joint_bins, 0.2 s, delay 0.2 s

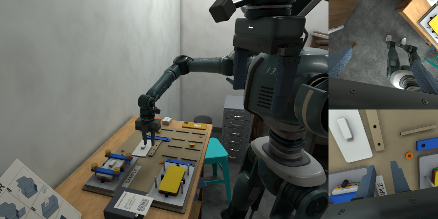R joints 86 51 -110 93 -94 67 -19, 472 -280 100, 0 0 -100, -89 46 0, 28. L joints 152 60 -111 104 -52 115 -133, 331 301 526, 0 0 -100, 0 -100 0, 110. Torso joints 493. Base. Camera 549 628 649, -16 -91 -39, -98 18 -3

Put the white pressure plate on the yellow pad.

124 132 131 109 134 127 104 65 128 128 128 128 128 128 128 255 128 128 128 128
